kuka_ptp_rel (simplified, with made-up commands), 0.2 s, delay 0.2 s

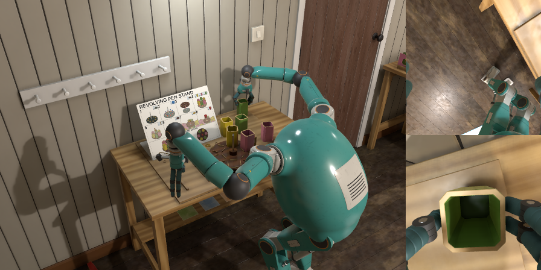R joints 120 69 -78 77 -92 86 -27, 664 -300 877, 22 -10 -97, -46 -89 -1, 57, tips 0 -37 145, 12 37 147, -12 37 147. L joints 116 141 -66 108 -65 110 -53, 262 548 1009, 0 0 -100, 61 -79 0, 126, tips 0 75 145, 12 -74 147, -12 -74 147. Torso joints 330. Base. Camera -673 1273 1998, 61 -57 -55, -69 -72 -3

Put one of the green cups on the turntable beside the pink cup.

R: GRIP(38.7)
R: SET_thumb({thumb_x 0.0, thumb_y 9.1, thumb_z -1.8})
R: SET_index({index_x 0.0, index_y -6.2, index_z -0.9})
R: SET_middle({middle_x 0.0, middle_y -6.3, middle_z -0.9})
